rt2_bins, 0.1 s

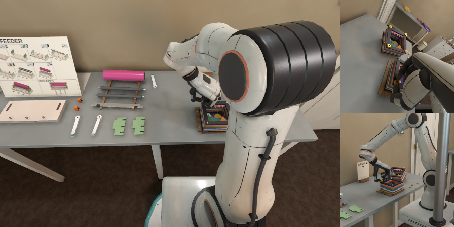R 515 -4 862, -1 1 -100, -16 -99 -1, 7, tips 24 46 155, 25 87 156, 9 63 101, -14 58 90, -30 55 82. Base. Head 0 54. Camera 14 157 1473, 58 0 -81, 0 -100 0

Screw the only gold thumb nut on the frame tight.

0 127 127 128 127 129 169 244 128 129 128 128 128 128 128 127 130 128 127 130 128 128 129 128 128 128 128 128
